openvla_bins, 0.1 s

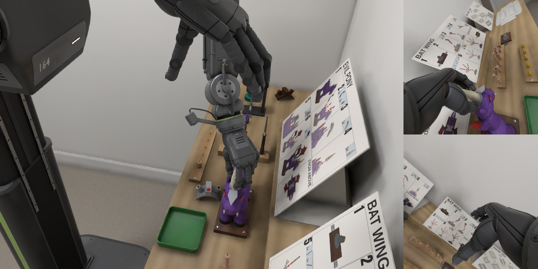R 14 -63 394, -2 79 62, 97 16 -17, 81, tips 13 -10 103, 18 89 104, 3 90 105, -11 90 102, -24 88 86. L 74 101 793, -2 79 61, -46 -55 70, 21, tips 12 -22 104, 19 -56 105, 5 -56 105, -8 -34 55, -18 -33 49. Base. Camera 796, 2 -79 -62

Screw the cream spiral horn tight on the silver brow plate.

128 128 128 128 128 128 255 128 128 128 128 128 128 128 128 128 128 128 128 128 128 128 128 129 128 129 98 104 67 128 128 128 128 128 128 128 128 128 128 128 128 129 129 129 128 128 128
